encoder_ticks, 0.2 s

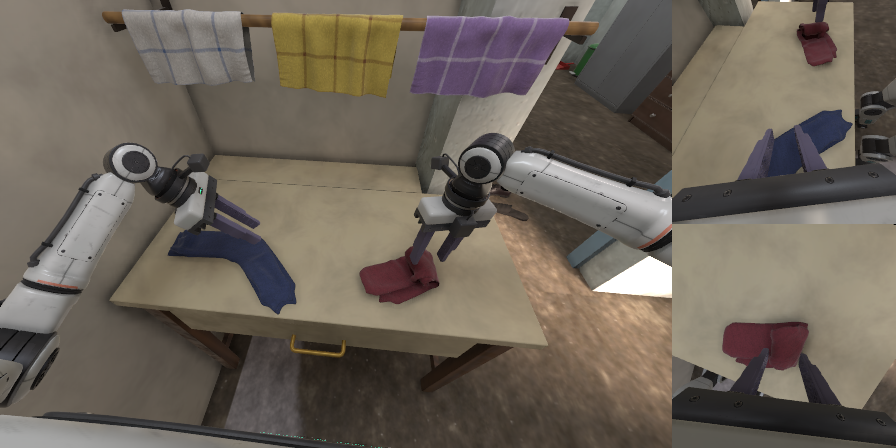R joints 73 37 -80 92 79 -88 -141, 491 -170 861, -1 6 -100, 25 -97 -6, 56. L joints 28 38 -13 94 72 -92 -51, 509 240 880, 19 -53 -83, -94 -33 0, 38. Torso joints 373. Base. Head 6 49. Camera 148 8 1340, 66 7 -75, 10 -100 0
2876,2471,1139,3089,2946,1051,441,56,2367,2486,1903,3120,2867,1001,1473,38,373,0,0,2048,2113,2602

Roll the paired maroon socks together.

2858,2510,1169,3068,2991,1077,389,58,2368,2486,1903,3120,2867,1001,1473,38,373,0,0,2048,2113,2602
